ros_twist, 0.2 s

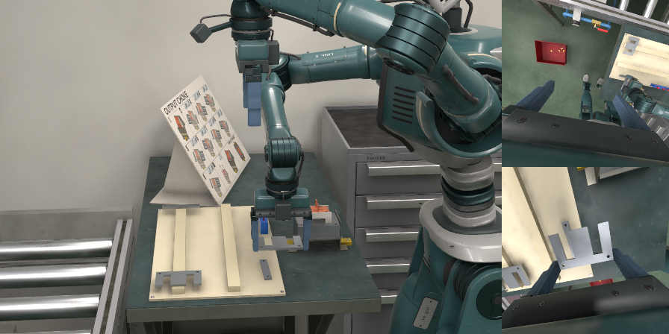R 355 -44 73, 1 -7 -100, -100 0 -1, 96. L 430 234 442, 0 0 -100, 0 -100 0, 110. Base. Camera 515 1585 788, -6 -95 -31, -100 6 -1

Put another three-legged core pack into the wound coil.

right_twist: {linear: {x: -0.188, y: -0.121, z: 0.020}, angular: {x: 0.00, y: 0.00, z: 0.00}}
right_gripper: {position: 0.086}
left_twist: {linear: {x: 0.000, y: 0.000, z: 0.000}, angular: {x: 0.00, y: 0.00, z: 0.00}}
left_gripper: {position: 0.110}
cmd_vel: {linear: {x: 0.000, y: 0.000}, angular: {z: 0.00}}
